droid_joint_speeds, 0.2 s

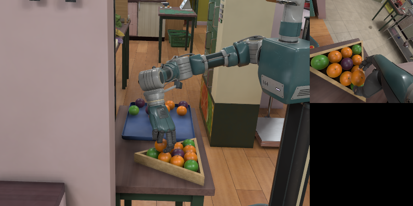R joints 75 14 -70 71 89 -83 -47, 570 63 847, 3 -21 -98, -17 96 -21, 54, tips 15 12 124, 24 81 125, 6 81 125, -10 41 63, -22 39 56. Torso joints 595. Camera 973 1044 1419, -33 -87 -37, -94 34 3

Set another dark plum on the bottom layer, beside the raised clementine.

[0.07, 0.01, 0.04, 0.03, 0.05, -0.09, 0.02, 0.44, 0.000, 0.000, 0.000, 0.000, 0.000, 0.000, 0.000, 0.000, 0.000, 0.000, 0.000, 0.000, 0.001, 0.003, 0.006, 0.000]
